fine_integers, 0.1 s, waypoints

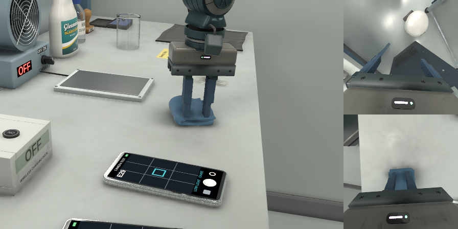R 333 -632 27, 0 0 -100, 90 -43 0, 26. L 724 239 96, 0 0 -100, 0 100 0, 110. Camera 771 -126 314, -55 -73 -41, -81 58 7
33268,-63206,2740,26589,16708,-7,2599,72394,23899,9575,4,-31399,-37,11000

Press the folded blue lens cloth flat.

33266,-63146,2067,26598,16655,5,2609,72424,23939,9554,2,-31409,-25,11000
